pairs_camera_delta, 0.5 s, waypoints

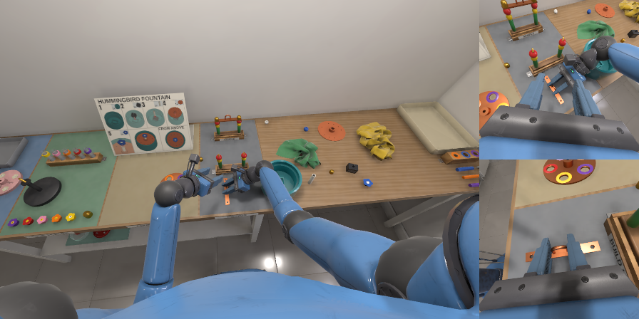R -66 137 947, -76 43 48, -11 -82 56, 30. L -98 58 746, 42 -16 89, 83 45 -31, 50. Base. Camera 891, 0 -56 -83

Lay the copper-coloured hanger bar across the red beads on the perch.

R: position x=+1 y=-18 z=-26 rotation rx=+0.1 ry=+0.1 rz=+0.0 grip=-29 | base forward=+0 left=+0 turn_left=+0.0
